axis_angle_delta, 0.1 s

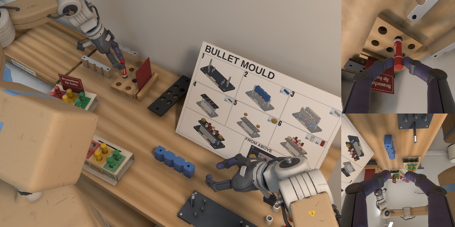R 380 -140 174, -6 74 -68, -100 -7 0, 24, tips 0 -21 146, 0 20 147. L 529 389 89, 32 -26 -91, 63 78 0, 11, tips 0 15 145, 0 -13 146. Base. Camera -34 -427 1009, 44 46 -77, 70 -71 -3

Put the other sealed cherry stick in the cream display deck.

right position: 0.0 0.0 0.0; gripper: 2.4; thumb: 0.0 0.0 0.1; index: 0.0 0.0 0.0
left position: -1.5 -0.9 1.6; rotation: 0.06 0.00 -1.00 8.0; gripper: 0.0; thumb: 0.0 -1.0 -0.4; index: 0.0 1.4 -0.6
